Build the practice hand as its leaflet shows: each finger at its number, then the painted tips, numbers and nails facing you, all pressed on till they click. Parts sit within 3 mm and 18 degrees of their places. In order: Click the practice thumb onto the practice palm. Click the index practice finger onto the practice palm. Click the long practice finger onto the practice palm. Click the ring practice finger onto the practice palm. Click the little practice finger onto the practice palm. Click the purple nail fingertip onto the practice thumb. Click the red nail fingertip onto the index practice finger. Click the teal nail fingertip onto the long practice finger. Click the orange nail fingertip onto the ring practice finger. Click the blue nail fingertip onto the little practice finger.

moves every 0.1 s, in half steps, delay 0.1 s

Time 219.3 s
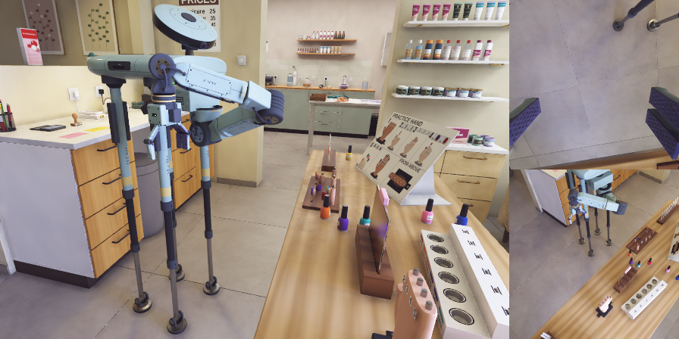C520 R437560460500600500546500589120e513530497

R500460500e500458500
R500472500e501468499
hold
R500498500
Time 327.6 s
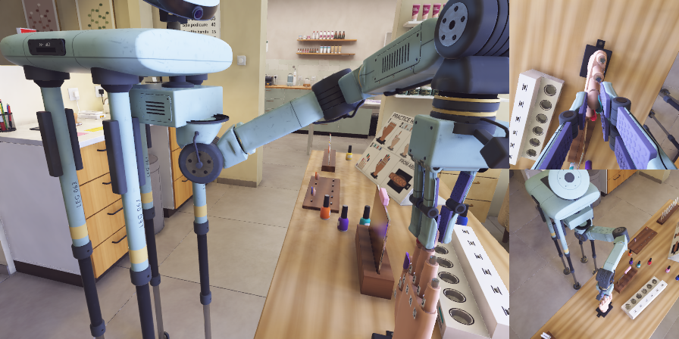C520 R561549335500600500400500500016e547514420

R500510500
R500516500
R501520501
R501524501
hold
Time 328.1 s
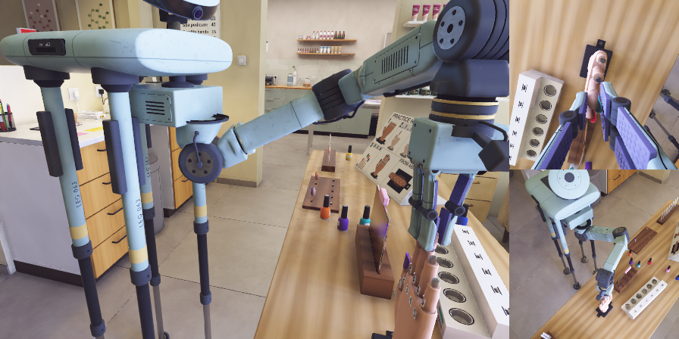C520 R561551335501600499400501500016e548515421

R500516500501502501500
hold
hold
R500506500
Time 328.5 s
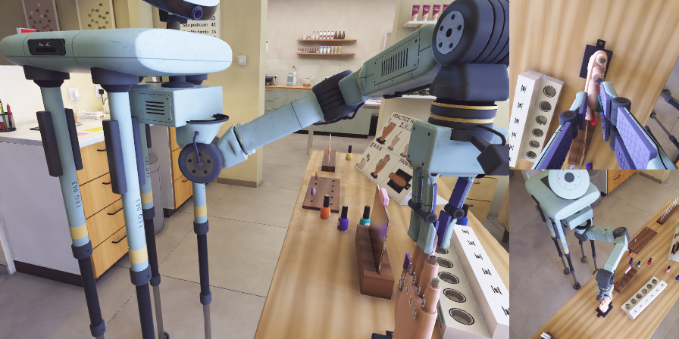C520 R561551335501600499400501501016e548515421

R501500501
R500498500
hold
hold
R499498501500500500511
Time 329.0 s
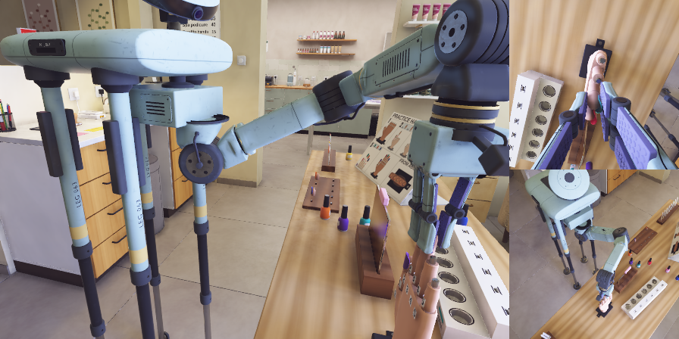C520 R561551335500600500400500501016e547515420

hold
hold
hold
hold
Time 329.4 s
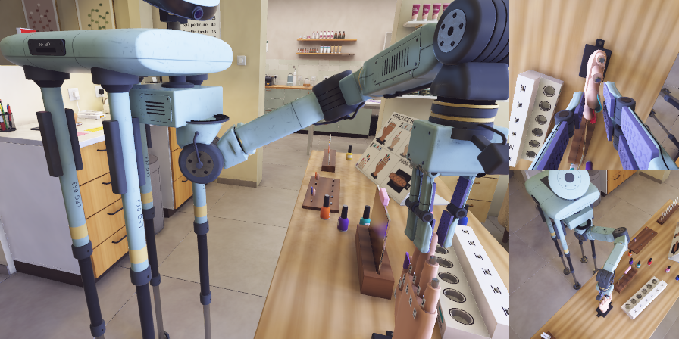C520 R561551335500600500400500501027e547515421

hold
R503482500
R501450499
R498426516
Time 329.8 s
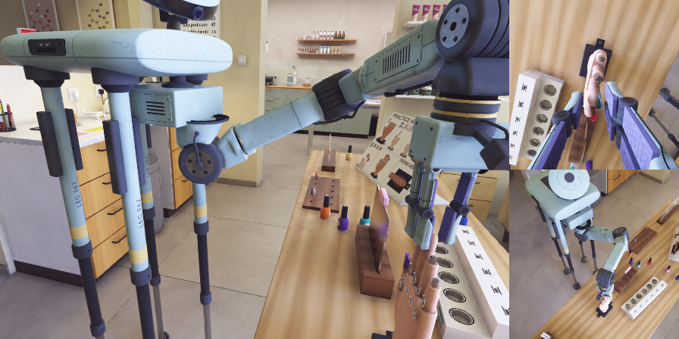C520 R561546335500600500400500501027e546513419

R498424544
R500444575500502500500
R501474599
R500498609501502501500
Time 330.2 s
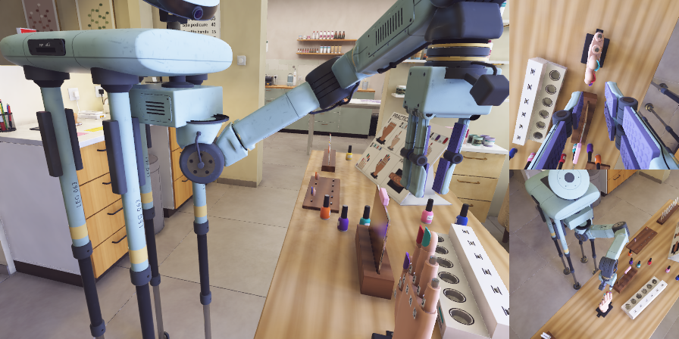C520 R561534349501600500400501502027e544508431

R500512612501502501500
R500518612
R500522612501502501500
R500526615501504501500
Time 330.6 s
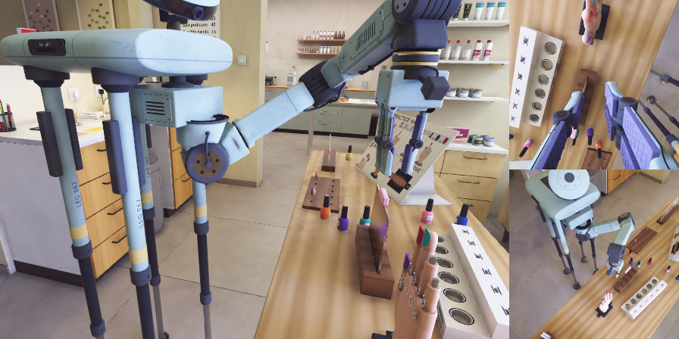C520 R560537373501600499400501503027e543511455

R500528612
R500528612501502501500
R501526610501502501500
R503528612501504501500e446516597
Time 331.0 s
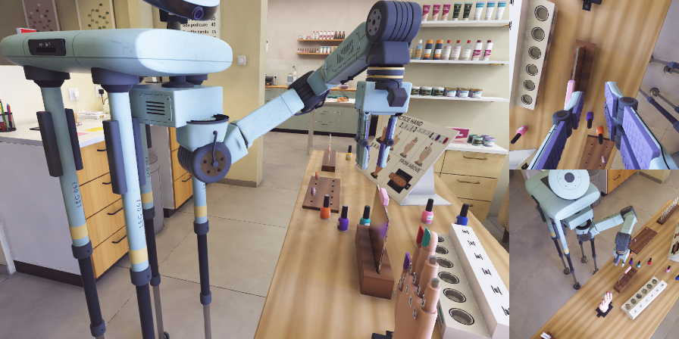C520 R560543397501600499400501505027e537519477

R503528609e438512591
R501528610501502501500e431512587
R503528612501502501500e427514580
R506530612501502501500e420508572
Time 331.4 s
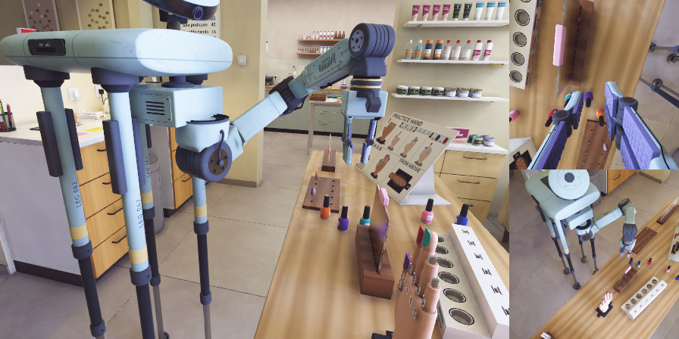C520 R561549421501600500400501507027e522521496

R507532608e423512564
R508534609501502501500e419508557
R508536609e420508550
R507536605501504499500e429516541
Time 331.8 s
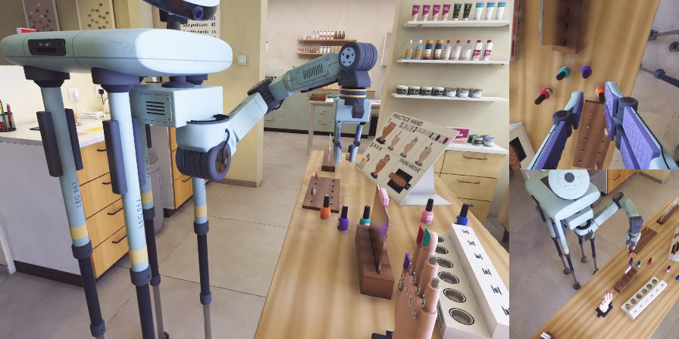C520 R562556444500600500400500509027e505524508

R507538605e426510536
R507540608500502500500e432516530
R507540605e436508523
R506542603500502500500e442506518
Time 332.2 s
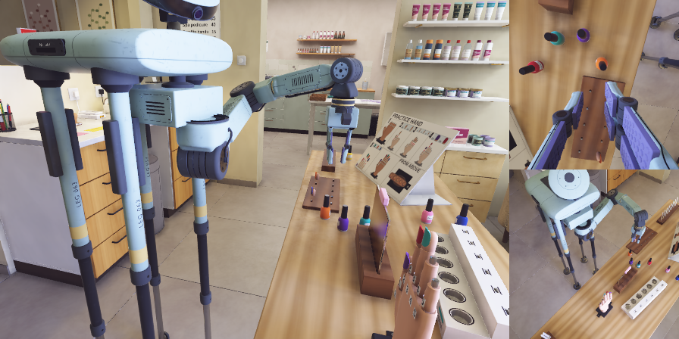C520 R563565467500600499401500511027e490527515

R507542608503502500500e450516518
R507542605501502499500e462532518
R507542605501502499500
R507542605
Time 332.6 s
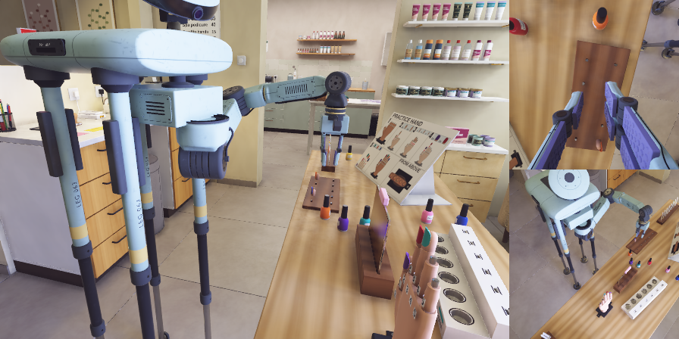C520 R564574490500600499401500513027e481533519

R508542603501502501500e472504505
R507544605501504501500e477498503
R507542605e483514505
R507542605501502499500e493526507
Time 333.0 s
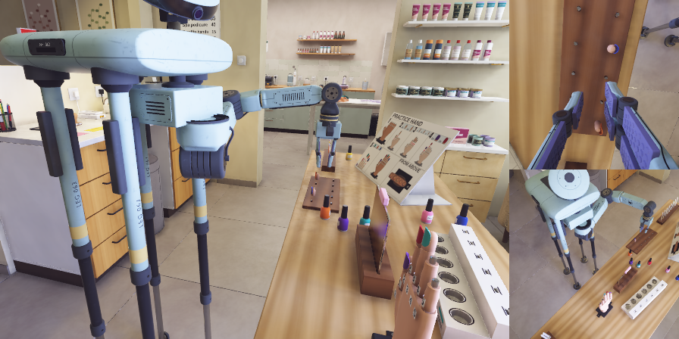C520 R565583512499600499401499515027e477535520

R508544603501502499500
R507538591501502499500
R506528567
R505518540
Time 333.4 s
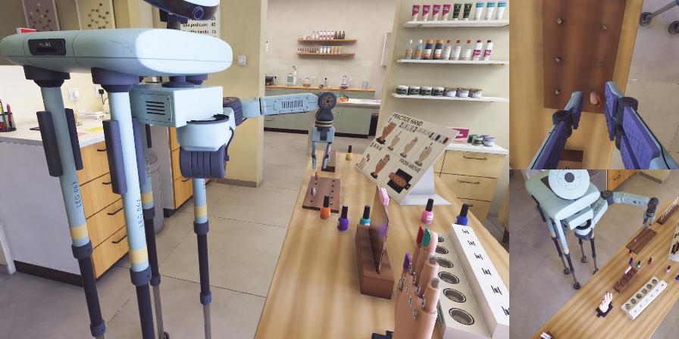C520 R566591531500600499401500516027e477540521

R504506516
hold
hold
R500500500
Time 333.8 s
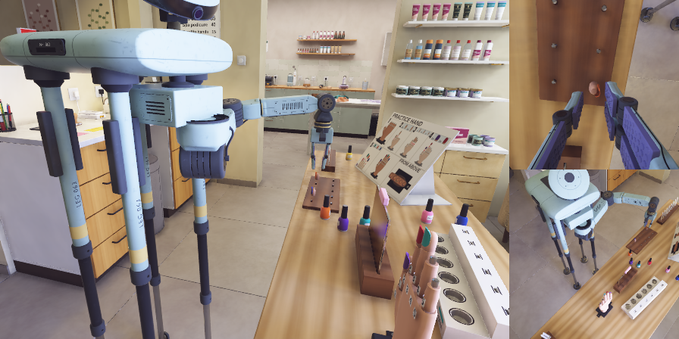C520 R566592533500600500401500516027e478541521

R500504500
R500522500
R500544500500502500500
R500552500
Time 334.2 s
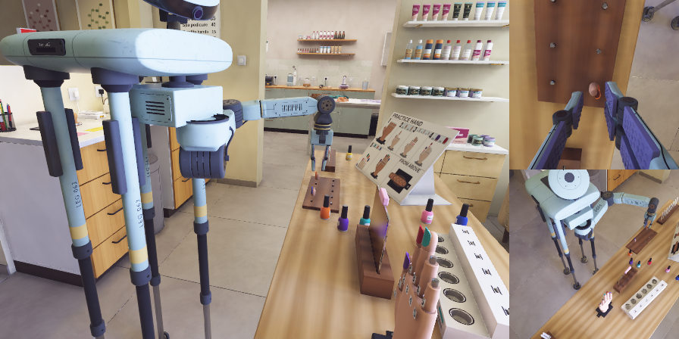C520 R566597533500600500401500516027e477543521

R500548500
R500528500
hold
R500500500
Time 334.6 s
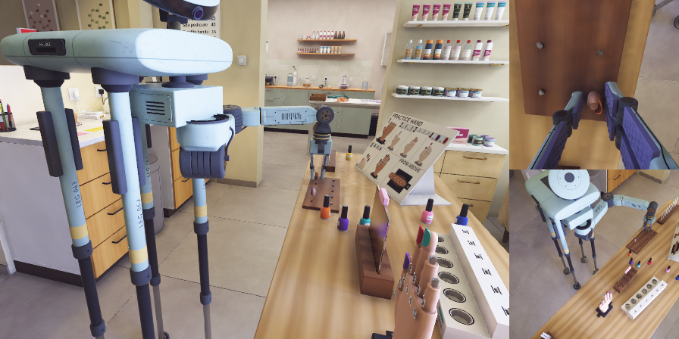C520 R566603533500600500401500517027e477547522

R500500500500500500473
hold
hold
hold
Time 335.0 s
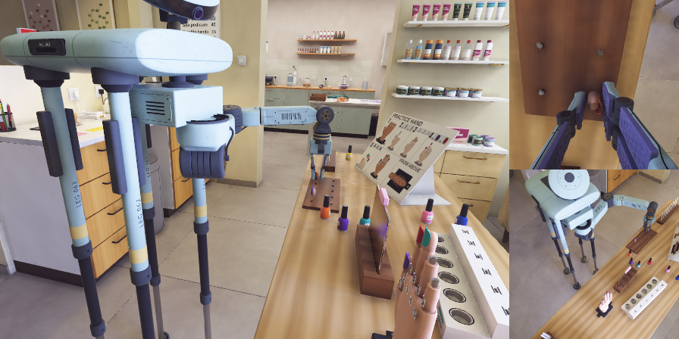C520 R566603533500600500401500517016e477547522

hold
hold
hold
hold
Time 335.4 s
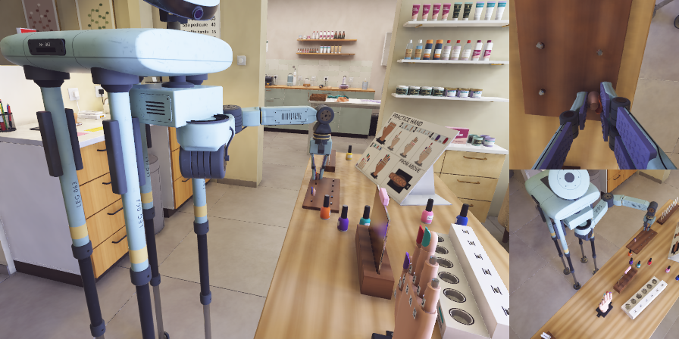C520 R566603533500600500401500517015e477547522

R500478500
R500456497
R500434486500498500500
R498428469
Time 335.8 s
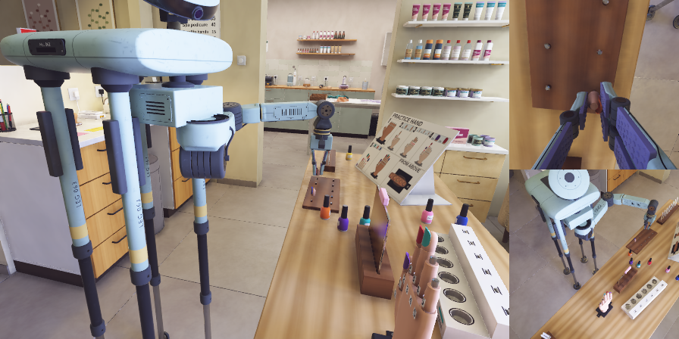C520 R566595532500600500401500516015e477542521

R498426443500498500500
R497432422500498500500
R494440408500496500500
R496448401
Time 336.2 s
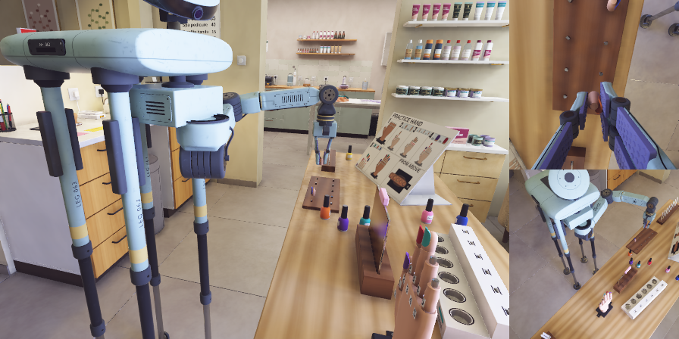C520 R566580517501600501401500514015e476534519

R496454395499498501500
R496462395497498503500
R496464395499496501500
R496466392497496500500
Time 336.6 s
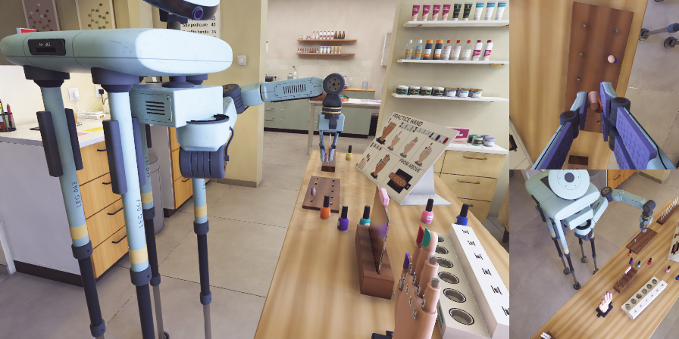C520 R565571495500600501401500512015e479527517

R496466390
R496468392499498501500
R496468392499496501500e548492487
R496470392e553494485
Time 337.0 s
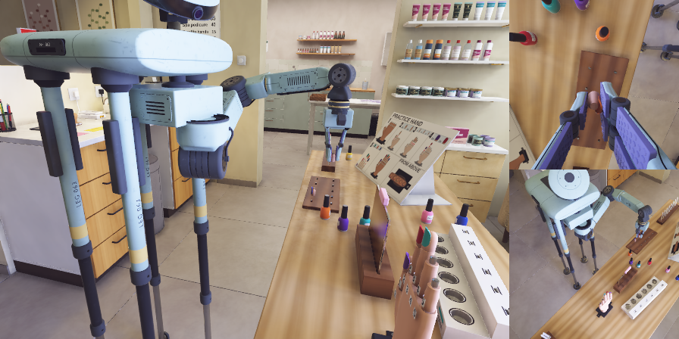C520 R564564472500600501400500510015e487522514

R494470391497498500500e558492480
R494470388500498500500e567494474
R494474391500496500500e568492470
R496474392e571492464
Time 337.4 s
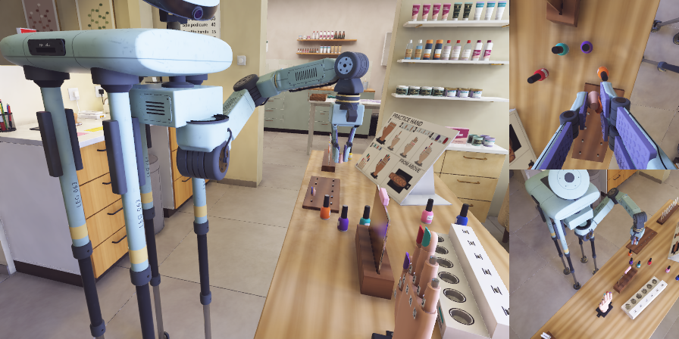C520 R563558449500600501400500508015e500520508

R496474390497498500500e578494457
R496476392497498500500e580500453
R494474391500496500500e579492443
R494474391
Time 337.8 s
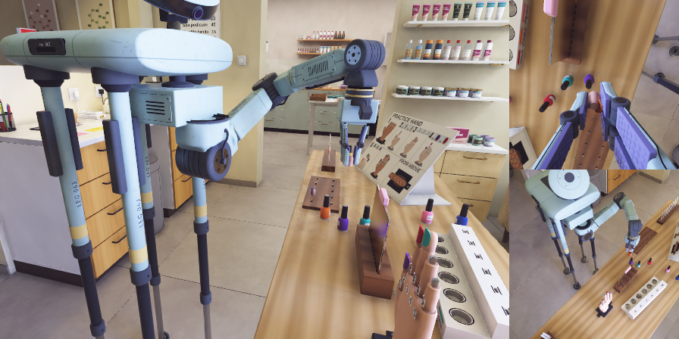C520 R562552425500600501400500506015e517518498

R494474391499498499500
R493474390497498500500
R493474390497496500500e553476420
R493472390e559488412
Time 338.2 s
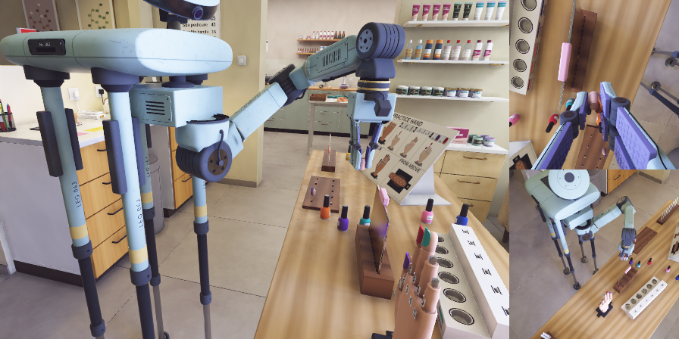C520 R561547402500600501400500503015e529511482

R493472390499498499500e554488409
R494474394500498500500e551496406
R494476394500496500500e544496402
R494478391
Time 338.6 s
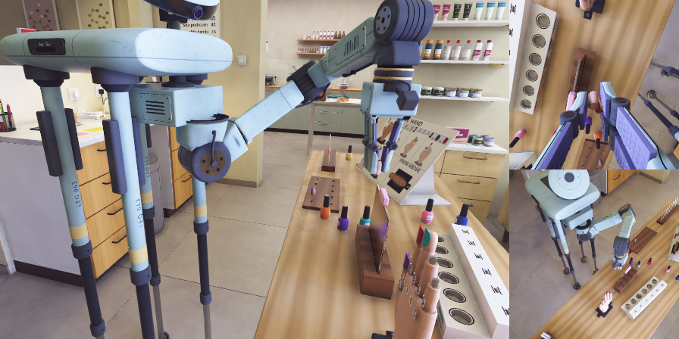C520 R560541378499600501400499501015e540510460

R493480392499498499500e524494398
R493484390497498497500e527508393
R496496387499496499500e517508391
R499504387
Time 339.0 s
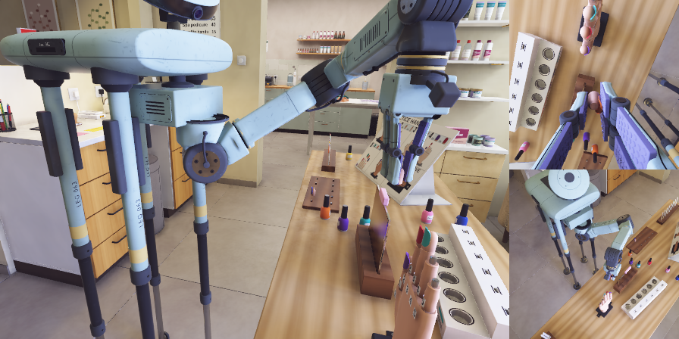C520 R559538355499600501400499499015e545509437

R499510390499498499500
R500516394497498497500
R504520418497498497500
R504516443499498499500
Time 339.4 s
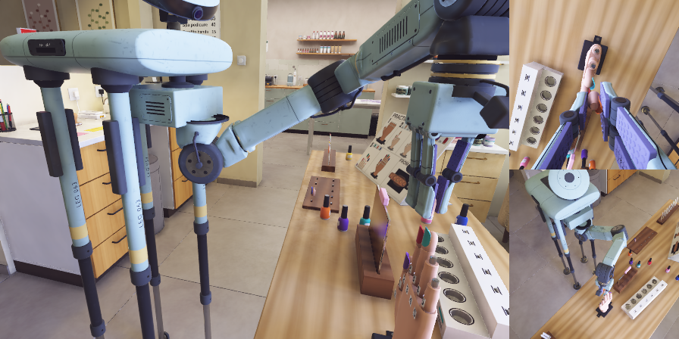C520 R559541333500600501400500498015e544510416

R503508472
hold
hold
hold
